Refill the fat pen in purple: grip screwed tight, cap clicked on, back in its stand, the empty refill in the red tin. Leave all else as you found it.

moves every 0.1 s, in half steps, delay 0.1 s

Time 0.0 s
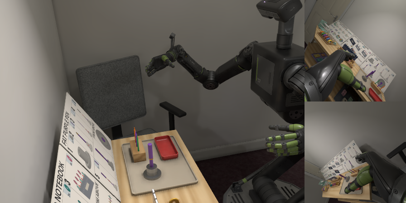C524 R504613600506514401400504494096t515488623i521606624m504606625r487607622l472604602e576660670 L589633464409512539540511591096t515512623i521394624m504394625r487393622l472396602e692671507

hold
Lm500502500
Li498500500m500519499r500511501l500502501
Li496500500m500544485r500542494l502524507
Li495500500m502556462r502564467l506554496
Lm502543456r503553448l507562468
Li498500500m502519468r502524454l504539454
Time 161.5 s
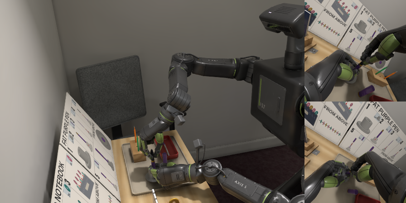C524 R492655480500600500401500487001t516538624i523553625m506556625r490540563l479539556e527599560 L493669481448528581584500554000t515461623i516440624m507455563r490457556l478458551e593657402

R500496502500514500500r500500497l500500498
R502498501500532500500r500500497l500500498
R502498500500550500500
R502498500500564500500r500501497l500501498
R500498500500570500500t500516494m499490495l500501498
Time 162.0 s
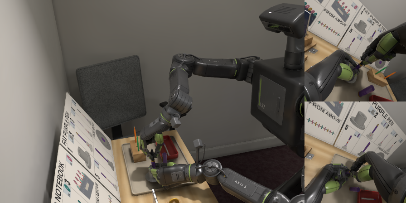C524 R492655480500600500401500516001t516538624i524553625m506556625r490540559l479540553e528599551 L493669481448528581584500554000t515461623i516440624m507455563r490457556l478458551e593657402

R500498502500570500500t500518493i498492497m499489495
R502498501500558500500t500520492m499488494r500501499l500501499
R502496501500542500500t500518493i498493497l500501499
R503496503500522500500t500514495i499496498m500490495r499501499
Rr499501499
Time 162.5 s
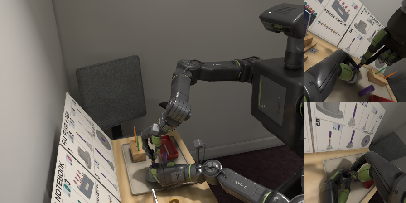C524 R492655480500600500422500563000t515539624i523552624m505556625r490541557l478541551e531601538 L493669481448528581584500554000t515461623i516440624m507455563r490457556l478458551e593657402

R501498504r499502499
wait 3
R500498502
hold
R500498502
hold
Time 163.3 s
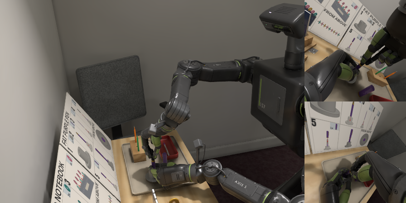C524 R492655480500600500423500563001t515538624i524552624m505556625r489543556l478542551e531601538 L493669481448528581584500554000t515461623i516440624m507455563r490457556l478458551e593658402

hold
R500498502500484500500t500507498i499498499m500495498
R500498502500466500500t500501500i500499500m500499500
R501498504500440500500t500498500i500502500m500502500
R501498504498416500500t500496500i500504500m500505500
R501498504498404500500t500493499i501510500m500509500r500499502l500499501
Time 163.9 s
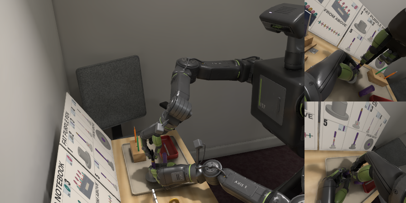C524 R492656480500600500406500534005t515536625i524554624m505557625r489543556l478542551e528599550 L493669481448528581584500554000t515461623i516440624m507455563r490457556l478458551e593657402

R500498502500402500500t500499500i500504501m500502500
R502496501500402500500t500498500i500505501m500502500r500498506l501498505
R502496501498404500500t500505500i500497501m501495500r500498509l501498508
R502498501498406500500t500506500i500495500m501495500
R500498502498410500500
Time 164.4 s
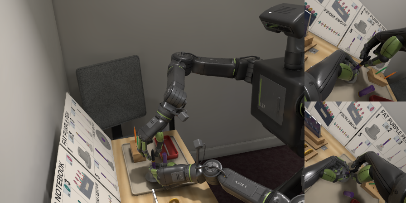C524 R492656480500600501411501455013t515532624i524560625m506562625r490540562l478539556e526600567 L493669481448528581584500554000t515461623i516440624m507455563r490457556l478458551e593657402

R500496500498428500500t500499500i500494500m500494500
R500496500498452500500i500495500m500494500
R500498500498488500500t499503499i499498499m500499499
R502498500500522500500t500511497i499498498m500500498r500500499l500500499
R502498501500556500500t501518495i499498498m500498498r500500497l501500497e498494484
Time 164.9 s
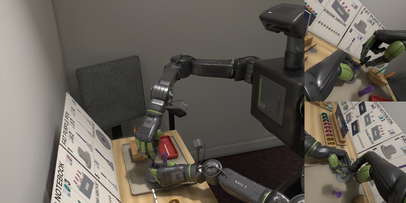C524 R492656480500600500443500418005t516534625i524553625m506555625r490540566l479539560e526604574 L493669481448528581584500554000t515461623i516440624m507455563r490457556l478458551e593657402

R502496501500580500500t501515495i499496498m499496498
R502498500500594500500t501511497r500500497l501501497
R502498500500604500500t501511496i498494498m499493497r500500497l501501497
R500496500500610500500t501512496
R500496500500612500500t501514495m500493497r500500497l500500498
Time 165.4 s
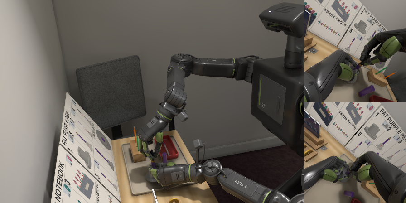C524 R492656480501600499401500484002t515537624i524554625m506556625r490540562l479540555e526601559 L493669481448528581584500554000t515461623i516440624m507455563r490457556l478458551e593657403

R500496500502612500500i499494498m500494497r500501497l500500498
R502498501502612500500l500500498
R502496501502606500500r500501497l500501498
R503496503500598500500
R503498503500588500500
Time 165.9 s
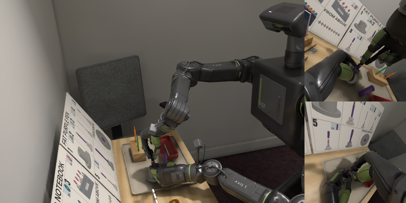C524 R492655479500600500434500575002t515538624i524554625m506556625r490541558l479540552e533604532 L493669481448528581584500554000t516461623i516440624m507455563r490457556l478458551e593657403

R503498503500568500500r500501499l500501499
R503496503500546500500
R503496503500522500500e521500468
Rr500502499
hold
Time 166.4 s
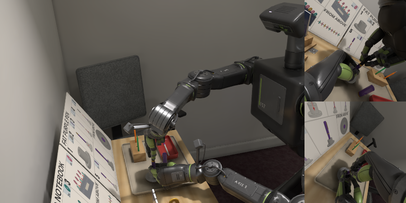C524 R492656480500600500475500597002t515538624i524554625m506556625r490542556l478541551e539605520 L493669481448528581584500554000t516461623i516440624m507455563r490457556l478458551e593657402

R500496502
hold
hold
hold
hold
R503496503
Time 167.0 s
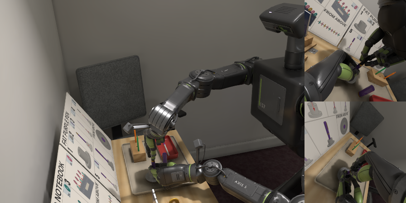C524 R492656480500600500474500597002t515538624i524554625m506556625r490543556l478541551e540605519 L493669481448528581584500554000t516461623i516440624m507455563r490457556l478458551e593657402

hold
R503496503
hold
hold
R501496504500486500500t501507498i499497499m500496498
R501496504500466500500t499500500i500499500m500499500
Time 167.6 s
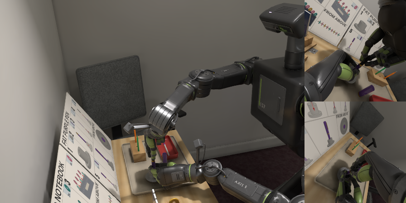C524 R492656479500600500470500595002t515538624i524554625m506556625r490543556l478541551e538605521 L493669481448528581584500554000t516461623i516440624m507455563r490457556l478458551e593657402

R501496504500444500500t500498500i500502500m500502500
R503498503500426500500t500496500i500504500m500505500 Lt504463478
R503498503500412500500t500493500i500510500m500508500r500499502l500499501
R502498501500400500500t500492500m500508500r500496504l501497503
R502498501500392500500t500496500i500506500m500504500r500499505l501498505e471500602
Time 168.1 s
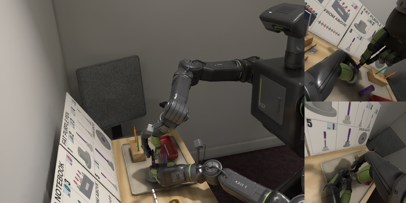C524 R492655480500600500415500552018t515530625i524562625m506563625r490542558l478540552e530598542 L493669481448528581584500554000t514461623i516440624m507455563r490457556l478458551e593657402

R502498501500390498500r500499503
R502500501500390498500t500503500i500498500m500497500r500501505
R502498501498390500500l500501503
R502498501498394500500t500506500i500495500m500495500r500499505l500500504
R502498501498402500500t500505500i500494500m500495500e500512562
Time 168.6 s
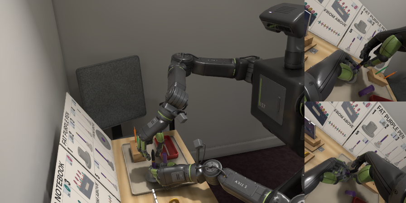C524 R492655480500600501411500454015t515531625i524562626m506562625r490541564l478540558e526601568 L493669481448528581584500554000t514461623i516440624m507455563r490457556l478458551e593657402

R502498501498412500500t500505500m500495500
R500498502498432500500t500505500i500494500m500495500
R498498500498454499500t499500500i500494500m500495500
R500498500500488498500i499494500m500495500
R502500500500522500500t500504498i499498499m500499499
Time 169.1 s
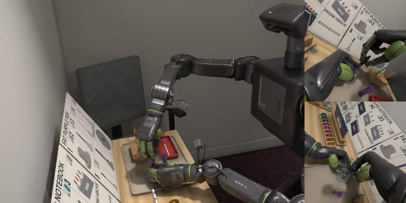C524 R492655480500600500446500416005t515534625i524553626m506555626r490540566l478539560e526604574 L493669481448528581584500554000t514461623i516440624m507455563r490457556l478458551e593657402

R504500501502556500500t501512496i499498498m500499498r500500498l500500499e498500484
R502500501502580500500t502518495i499497498m500497498r500500497l501500497
R500498500500594500500t502517495i499494498m500494497
R500498500500604500500i498493497m500493497r500500497
R502498500500610500500t502513495i498492497r500500497l501500497
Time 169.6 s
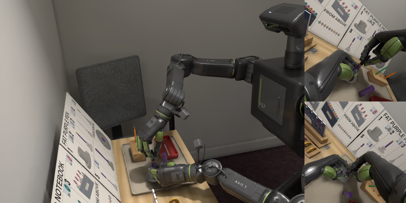C524 R492655480501600500403501474001t514538624i524554626m506556625r490540563l479539557e526601564 L493669481448528581584500554000t515460623i516439624m507455563r490457556l478458551e593657402

R500498500500612502500i498493497
R500498500502612500500i498495498m499492496r500500497
R500498502502612500500m499491496r500500497l500500498
R502496501500608500500t506514496l500500498
R503496503500600500500
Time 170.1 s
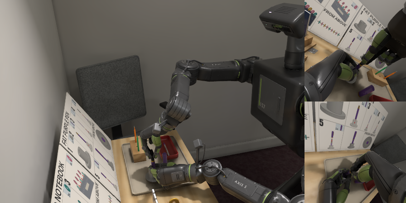C524 R492655480500600499428500570001t512538624i523551624m506557626r491540559l479539553e531602536 L493669481449528581584500554000t514460623i516439624m507455563r490457556l478458551e593657402

R503498503500590500500t508513496i499497499m500490495r499501498l500501498
R503498503502568500500t505513496i500499500m500488494
R503496503500542500500e530504445
R501496504500520500500t500512496i500502501m500489495r500501499l500501499
Rt498511496m499488494r500502499
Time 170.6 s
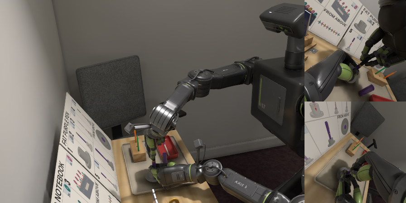C524 R492655480500600500474500597000t519540624i523549624m507558626r490541557l479540551e539605520 L493669481449528581584500554000t514460623i516440624m507455563r490457556l478458551e593657402

Lt507463478
hold
R503498503498496500500t498507497m500491496
R503498503500484500500t499502499i501500500m500497499
R503496503500466500500t500499500i500501500m500501500r500499500
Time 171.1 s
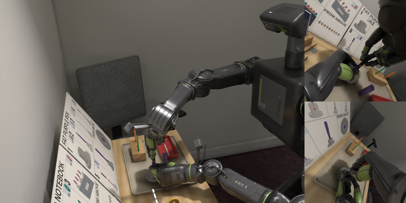C524 R492655480500600500469500595000t518539624i523549624m506558626r490542556l478541551e538605522 L493669481449528581584500554000t514461623i516440624m507455563r490457556l478458551e593657402

R502496501500442500500t500497500i500504500m500504500
R501498504500422500500t500495500i500507500m500506500r500499501l500500501
R503500503500410500500t498492500i501512501m500506499r500499502l500499503e464490591
R503498503500402500500t496492500i501513501m500502499r500499506
R502498501500398500500t496494500i501507501r500499505l501498506
